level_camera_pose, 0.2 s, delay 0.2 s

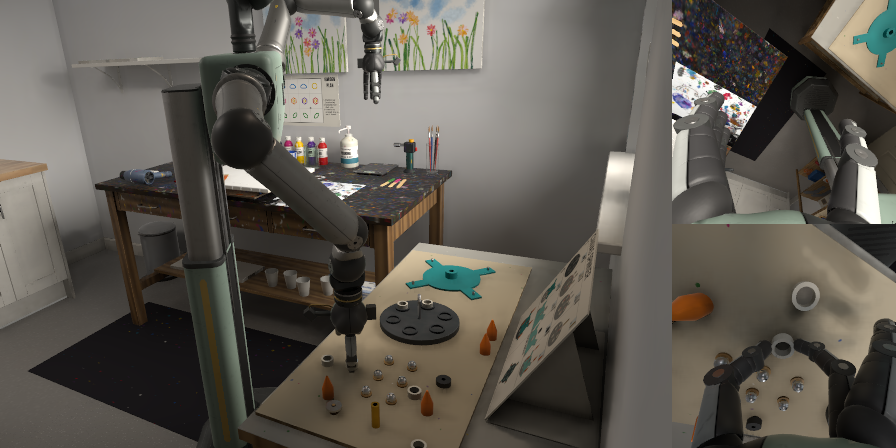R -2 654 958, -1 100 4, -3 -4 100, 23, tips 0 -23 145, 23 98 133, 0 18 146, -23 98 133. L 124 180 1824, 0 100 0, 2 0 -100, 126, tips 0 76 145, 23 -74 147, 0 -74 147, -23 -74 147. Base. Camera 1491, -2 33 94, 100 5 0
R500663489499600504497496600023t500500500i500500500m500500500r500500500 L531545706500600500502500400126t500500500i500500500m500500500r500500500 B500500500

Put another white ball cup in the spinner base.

R511649499500600504500496600008t500510497i500492506m500486495r500490507
